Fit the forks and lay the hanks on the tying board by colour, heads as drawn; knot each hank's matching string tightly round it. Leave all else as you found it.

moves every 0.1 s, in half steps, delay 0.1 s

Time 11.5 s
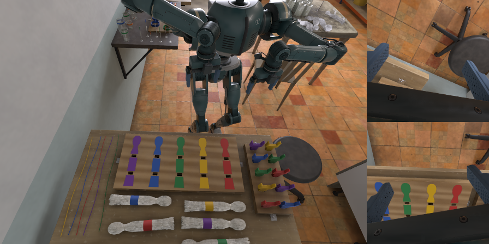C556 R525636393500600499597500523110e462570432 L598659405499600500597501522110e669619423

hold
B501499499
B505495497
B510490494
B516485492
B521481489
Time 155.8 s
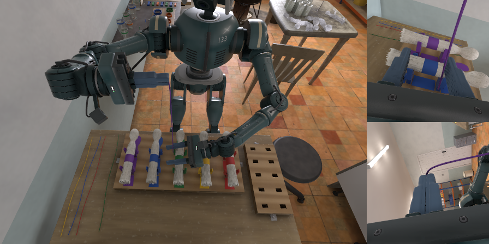C556 R494568326600500505500600500000e426602389 L488657320402521495495500600050e600644371

hold
hold
hold
hold
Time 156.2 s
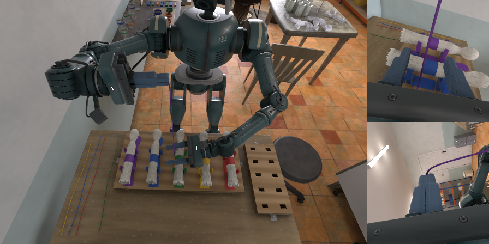C556 R494568326600500505500600500000e426602389 L488657320402521495495500600050e600644371

hold
hold
hold
hold
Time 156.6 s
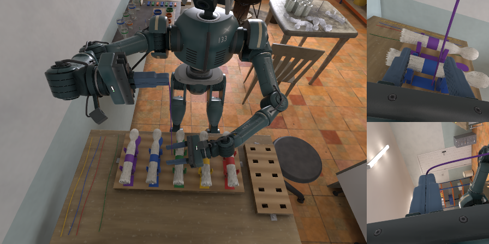C556 R494568326600500505500600500000e426602389 L488657320402521495495500600050e600644371

hold
L500500500500500500460
L500500500500500500460
L500500500500500500460
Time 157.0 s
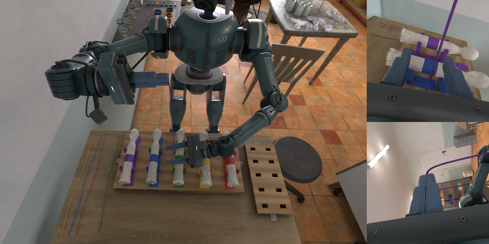C556 R494568326600500505500600500000e426602389 L488657320402521495495500600043e600644371

L500500500500500500461
hold
hold
hold
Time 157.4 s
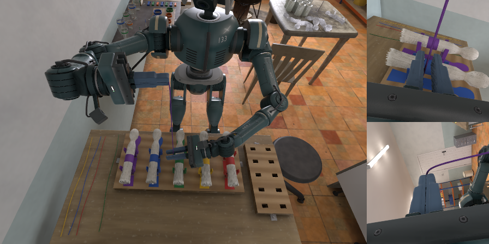C556 R494568326600500505500600500000e426602389 L488657320402521495495500600007e600644371

hold
hold
hold
R497502500502500501500 L500496500497500500500
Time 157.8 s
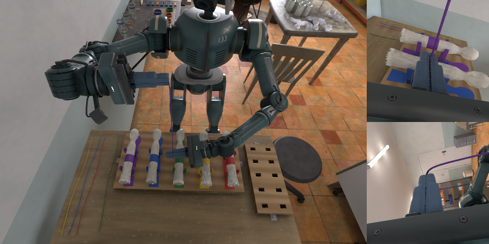C556 R494568326600500505500600500000e426602389 L488657320402521495495500600000e600644371

R489516502509500502500 L503476502486502502500
R478532503516500502500 L506452505473506502500
R471542505522500501500 L507438508466508502500
R468544506523500500500 L508436509463506502500
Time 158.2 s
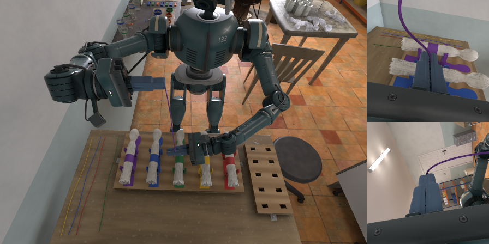C556 R491573326600501505499600508000e425603390 L489650321402519495498513599000e601642371

R469544504523500500500 L508432509463506502500
R473544502523500503500 L507432508465508503500
R476544499523500503500 L507436508465508503500
R481546495524500501500 L507434508465506503500
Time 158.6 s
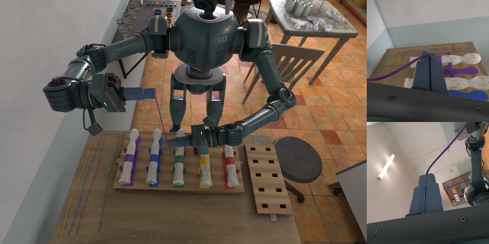C556 R485582327600500505498597525000e420608394 L491636323401516495502539592000e605638370

R484552491526500502500 L506426509464506505500
R491558486529500502500e498512499 L506418509465504506500e508472496
R497566478533500503500 L506414509466504509500e506468495
R503570472536500502500 L504408508466504509500e501472496
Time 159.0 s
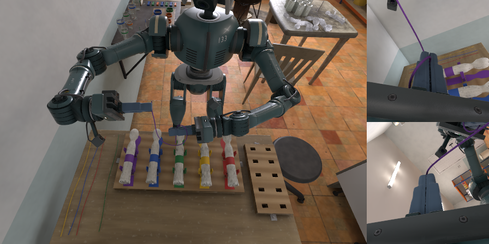C556 R482594324600500505498590544000e418611394 L492620325401511495503562578000e606633369

R513566467536500502500 L502412507467504510500e494480495
R522556464534500501500 L500418507470502510500
R544542458534500501500 L500430503478500509500
R567524458533500503500 L498442499490500507500
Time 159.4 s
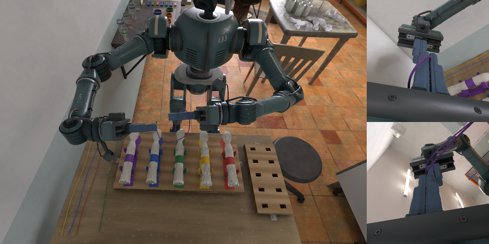C556 R485607317600500505497575566000e423615390 L492601326400503495499579562000e606628368

R589512472528500503500 L498464493504500505500
R597504491522502501500 L497480488513500503500
R589500502514502501500 L499490474519500502500
R570500503512500501500 L500496460522500501500
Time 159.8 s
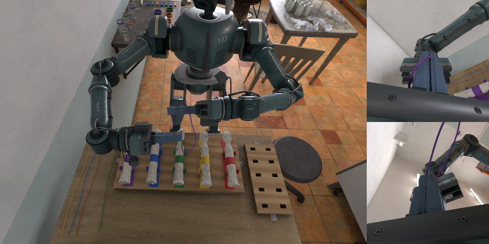C556 R504609313600500505496560580000e432616383 L492594324400500495497576565000e604624367

R540500500 L501508436527500501500
R513500500 L503520420533500503500
L501538420536500502500
L498560430537498501500
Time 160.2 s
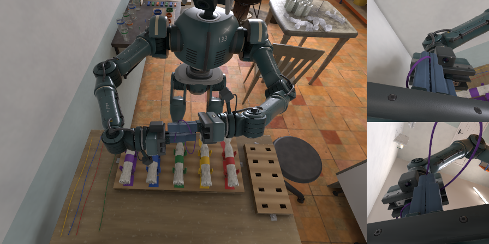C556 R512609313600501505495557582000e435616381 L493597310400500496496561579000e595623366

L498578453537498501500
L497586475536498502500
L493578490529500502500
L492558497520500500500
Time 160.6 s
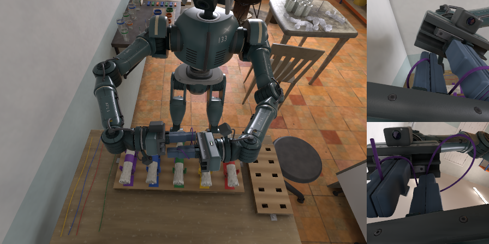C556 R511609313600501505495558582000e434616381 L492613301400500495496537593000e586627366

L496532499510498500500
hold
hold
hold
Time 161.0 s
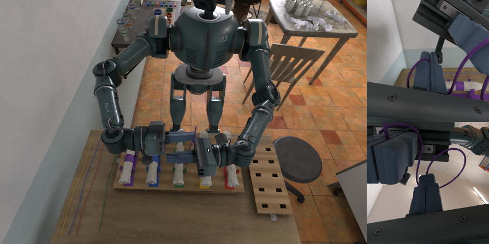C556 R511609313600501505495558582000e434616381 L491619301400500495495531595000e585631367

R500500500501500498500
hold
hold
hold
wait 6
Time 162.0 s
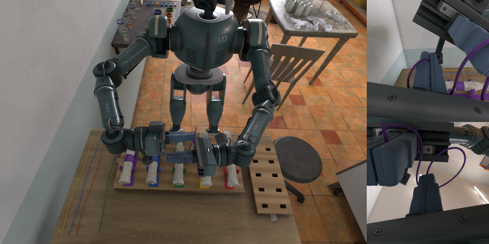C556 R511609313600500505496557582000e434616381 L491619301400500495495531595000e586631367

hold
L500500500500502500516
hold
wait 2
L503500500503500500500
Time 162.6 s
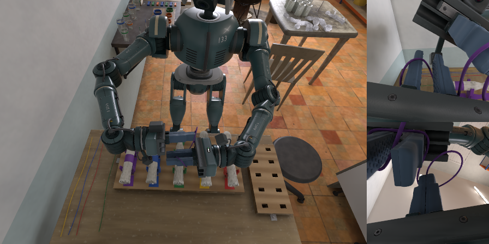C556 R511609313600500505496557582000e434616381 L491619301400500496496531595016e585631367

L524500501510500500500
R500500500500502500500 L550500503517500501500
R501500498500508500500 L569502505522498501500
R500500497500514500500 L574502506524500501500
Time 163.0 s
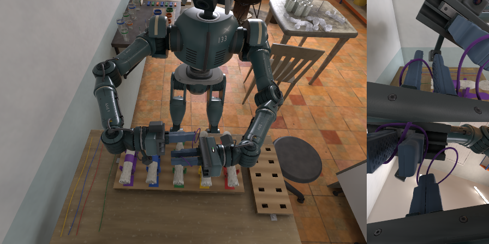C556 R511609313600500505496557582000e434616382 L496619301400500496496525597016e590632367

R498500496500524500500 L568504509524500501500
R498500493500532500500e453492535 L559504515519500502500
R498500493500534500500 L544504521514496501500e562508515
R499500492500534500500 L529502525510492500500
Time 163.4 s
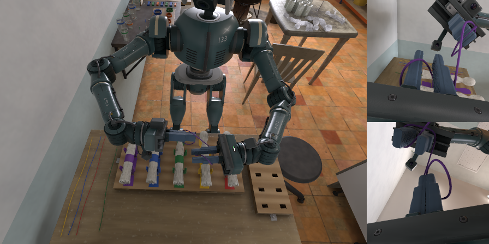C556 R511609312599500488510557581000e427616387 L510620303400500495495509599016e604635369

R498500493500534500500 L517500528506490502500
R496504492500536500500 L511502531504488501500
R496500492500536500500 L506500535503486500500
R496500492499536502500 L504498538503486500500
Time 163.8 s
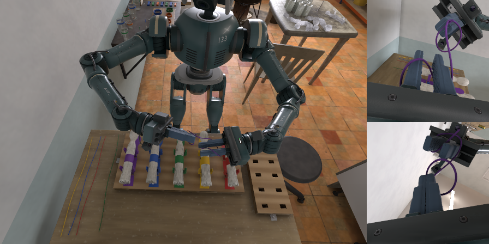C556 R511609310593500464530557576000e419614393 L515620309401500488488503599016e616636373

R496500492499536502500 L504500538503488502500
R495500494500534500500 L503500535503488502500
R495500496500522500500 L503500522
R498498499
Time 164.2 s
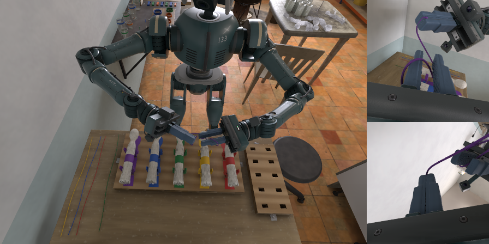C556 R510610309581500441548557566000e416612397 L516620317403500478478500597016e626636377

L500500500500500500500
hold
hold
hold
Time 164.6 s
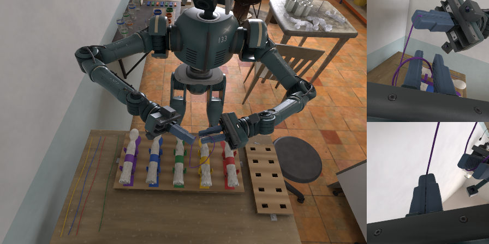C556 R510609309579500438551558564000e416611398 L516620318403499477477500597016e627635378

hold
hold
hold
hold
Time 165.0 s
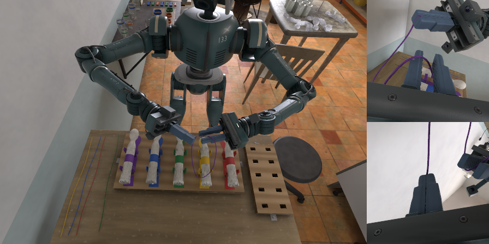C556 R510609309579500438551558564000e416611398 L516620318403500477477500597016e627635378

hold
hold
hold
hold
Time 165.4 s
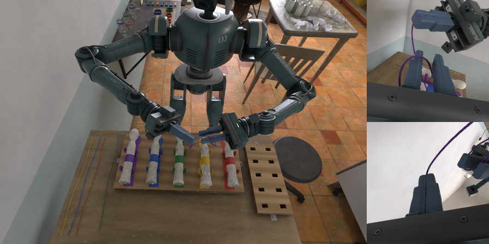C556 R510609309579500438551558564000e416611398 L516620318403500477477500597016e627635378

hold
hold
hold
hold
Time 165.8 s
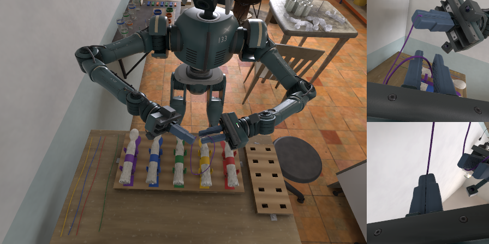C556 R510609309579500438551558564000e416611398 L516620318403500477477500597016e627635378

hold
hold
hold
hold
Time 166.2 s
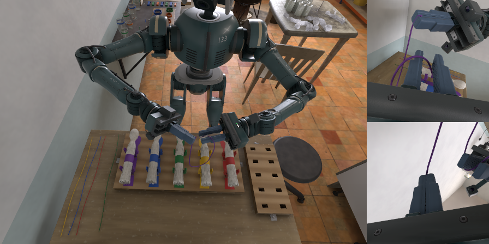C556 R510609309579500438551558564000e416611398 L516620318403500477477500597016e627635378

hold
hold
hold
hold
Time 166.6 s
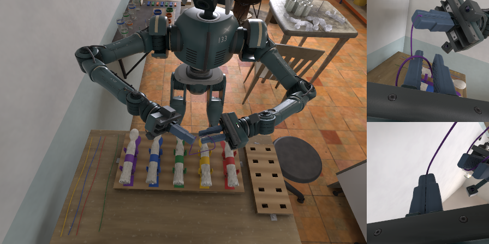C556 R510609309579500438551558564000e416611398 L516620318403500477477500597016e627635378

hold
hold
hold
hold
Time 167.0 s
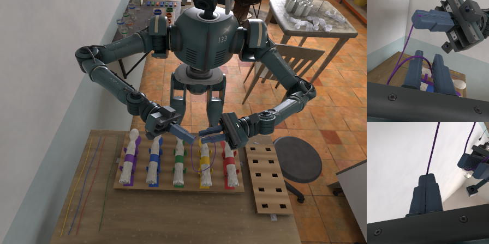C556 R510609309579500438551558564000e416611398 L516620318403500477477500597016e627635378

hold
hold
hold
hold
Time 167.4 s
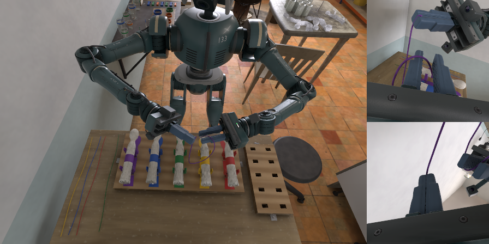C556 R510609309579500438551558564000e416611398 L516620318403500477477500597016e627635378

hold
hold
hold
hold
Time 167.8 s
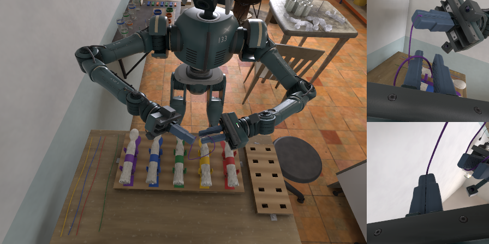C556 R510609309579500438551558564000e416611398 L516620318403500477477500597016e627635378

hold
hold
hold
hold
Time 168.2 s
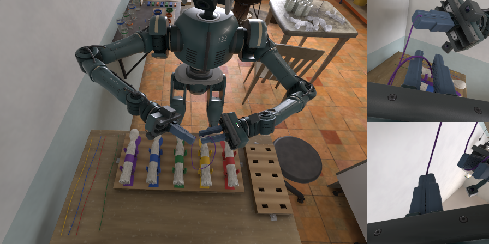C556 R510609309579500438551558564000e416611398 L516620318403500477477500597016e627635378

hold
hold
hold
hold
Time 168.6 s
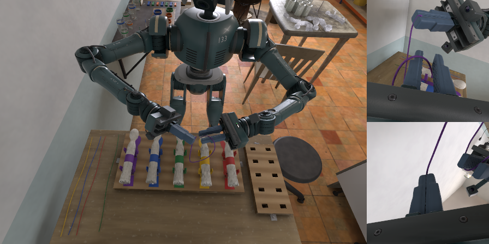C556 R510609309579500438551558564000e416611398 L516620318403500477477500597016e627635378

hold
hold
hold
hold
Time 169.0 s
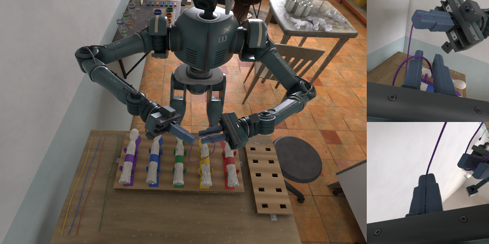C556 R510609309579500438551558564000e416611398 L516620318403500477477500597016e627635378

hold
hold
hold
hold
